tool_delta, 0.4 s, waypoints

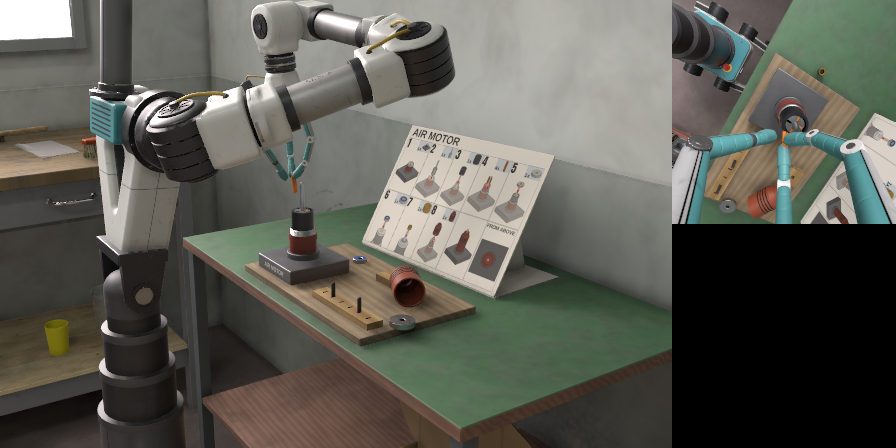R -89 376 1567, 8 100 5, 83 -9 55, 7, tips 0 -17 200, 6 3 200, -6 3 200. Camera 1424, 0 30 96, 100 0 0

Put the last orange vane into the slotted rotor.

R504504536499500500493t500499500i493499498m506500498
